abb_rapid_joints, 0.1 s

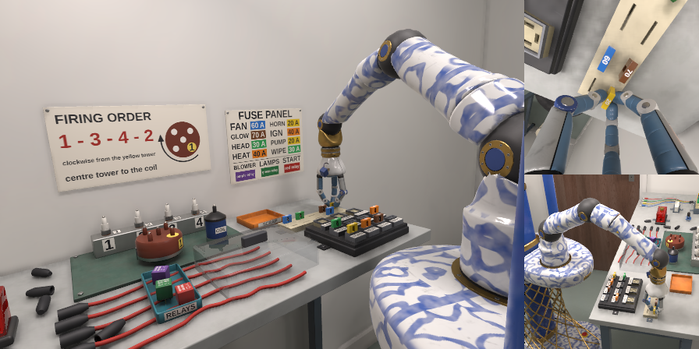R joints 9 51 13 71 -12 59 -14, 636 -20 38, 0 -1 -100, 94 34 0, 9, tips 0 -16 147, 7 5 148, -11 7 146. Torso joints 543. Base. Camera -212 417 304, 96 -24 -17, -25 -97 -6
MoveAbsJ [9.0,51.0,12.8,71.4,-12.3,58.9,-14.1], vmax, fine, tool0;
g_MoveTo 9.3;
Set_thumb [0.0,-16.3,146.8];
Set_index [7.5,5.1,147.8];
Set_middle [-10.6,6.8,146.5];
Set_torso [542.6];
Set_base [0.0,0.0,0.0];

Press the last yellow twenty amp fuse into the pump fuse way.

g_MoveTo 0.0;
Set_thumb [0.0,6.6,133.8];
Set_index [-18.5,-11.0,124.8];
Set_middle [16.4,-9.2,126.5];
